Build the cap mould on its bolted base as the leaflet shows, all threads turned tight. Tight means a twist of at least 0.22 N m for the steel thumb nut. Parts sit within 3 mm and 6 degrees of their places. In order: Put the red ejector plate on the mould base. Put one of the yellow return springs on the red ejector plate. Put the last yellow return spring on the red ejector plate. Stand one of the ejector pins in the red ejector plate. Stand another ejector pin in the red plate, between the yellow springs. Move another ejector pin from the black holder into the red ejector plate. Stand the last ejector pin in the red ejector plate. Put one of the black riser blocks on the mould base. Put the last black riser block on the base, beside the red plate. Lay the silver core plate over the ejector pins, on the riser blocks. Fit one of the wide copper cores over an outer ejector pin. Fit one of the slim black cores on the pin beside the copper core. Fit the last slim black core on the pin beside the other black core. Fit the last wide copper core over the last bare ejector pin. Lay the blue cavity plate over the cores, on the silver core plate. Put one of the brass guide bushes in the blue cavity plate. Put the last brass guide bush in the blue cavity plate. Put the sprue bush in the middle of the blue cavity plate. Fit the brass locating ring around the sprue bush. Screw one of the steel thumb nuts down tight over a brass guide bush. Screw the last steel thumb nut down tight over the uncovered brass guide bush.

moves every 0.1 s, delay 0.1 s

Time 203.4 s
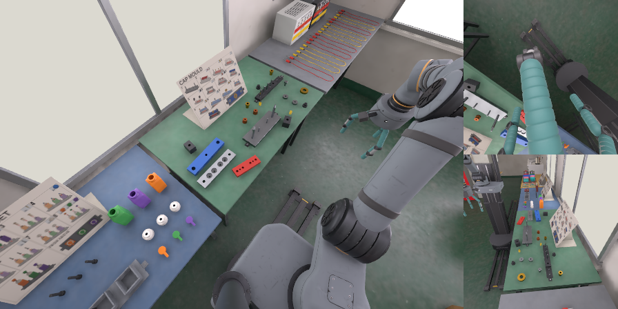C560 R629650355500600500578500437128e599554309 E540560

hold
B501500502
B504500507
B509500514
B514500522
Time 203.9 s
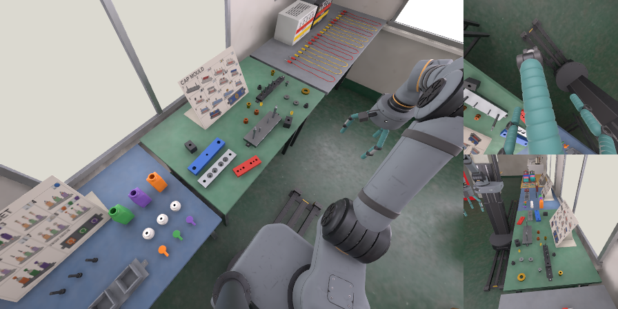C560 R629649355500600501578500437128e599554308 E540560

B518500530
B523499536
B528498542
B532498549
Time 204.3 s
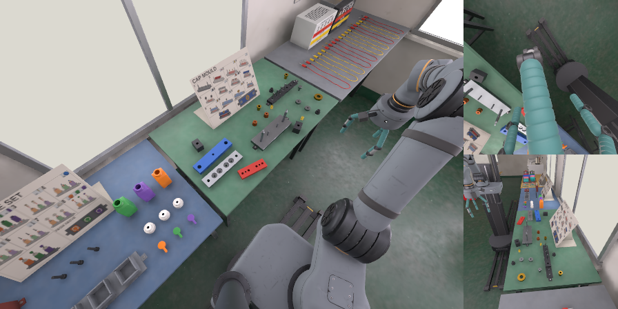C560 R629649355501600500578500437128e600554307 E540560

B537496555
B541493560
B545491564
B549488569
